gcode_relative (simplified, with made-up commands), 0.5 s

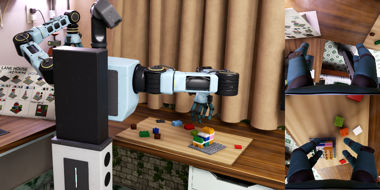R 408 -371 872, -1 0 -100, 88 -48 0, 55, tips 19 -36 131, 19 35 131, -19 35 131, -19 -36 131. L 452 349 1106, 0 0 -100, 0 -100 0, 112, tips 19 66 131, 19 -66 131, -19 -66 131, -19 66 131. Base. Camera -1283 -651 1453, 91 32 -27, 33 -94 1

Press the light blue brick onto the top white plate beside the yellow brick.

T1 G91 G1 X92.7 Y90.7 Z-17.7 A0.0 B0.1 C-8.0 S55.6
T2 G91 G1 X0.4 Y0.3 Z-0.2
